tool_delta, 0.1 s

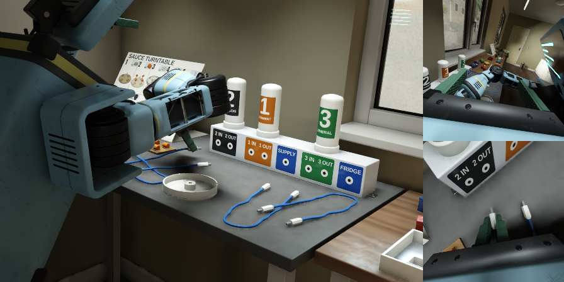R -38 424 1474, 51 84 21, 35 2 -94, 13. L -245 54 1360, 87 7 -49, -49 -3 -87, 110. Camera 467, 1 26 96, 100 -6 0

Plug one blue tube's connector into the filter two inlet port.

R518501478508500487487 L500500500
